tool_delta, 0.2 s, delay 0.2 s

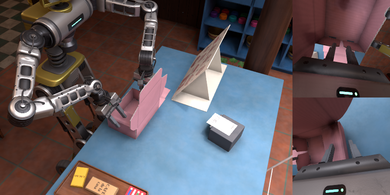R -102 935 804, 51 85 -13, -47 15 -87, 46. L 11 943 993, 1 100 -1, -87 1 50, 32. Base. Camera 1023, 1 70 71, 100 -1 0

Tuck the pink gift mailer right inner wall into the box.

R498495514503496504504 L499502511499501499497 B500500500
